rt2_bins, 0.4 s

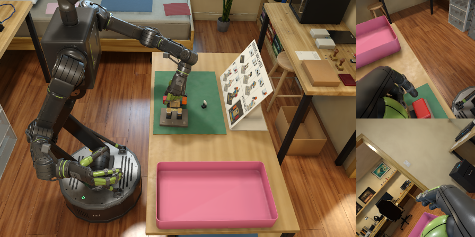R 219 -539 1097, 87 49 4, 49 -87 10, 96, tips 15 -12 123, 21 106 124, 4 106 125, -13 107 122, -28 104 102. L 411 -64 949, -40 13 -91, 10 99 10, 31, tips 17 -14 124, 16 -77 125, 6 -44 67, -10 -41 58, -22 -40 54. Base. Camera 383 -1183 1963, 6 69 -72, 100 -4 4

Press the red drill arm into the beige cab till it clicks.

0 128 128 128 128 128 128 0 128 128 128 128 128 128 128 128 128 128 128 128 128 128 128 128 128 128 128 128 128 181 127 125 128 127 129 128 128 127 132 128 128 131 129 129 131 128 128 128
